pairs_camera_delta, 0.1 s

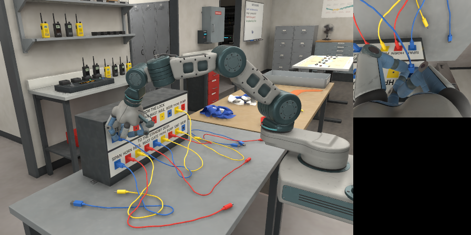R -199 75 1002, -32 79 52, -94 -21 -26, 24, tips 0 -25 127, -23 0 98, 0 19 156, -22 0 157. Base. Camera 571, -2 -95 -31

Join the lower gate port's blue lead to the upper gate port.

position x=+1 y=+0 z=+0 rotation rx=-0.1 ry=+0.1 rz=-0.1 grip=-15 index index_x=+0 index_y=+0 index_z=+0 middle middle_x=+0 middle_y=-20 middle_z=-11 ring ring_x=+22 ring_y=+0 ring_z=-12 | base forward=+0 left=+0 turn_left=+0.0
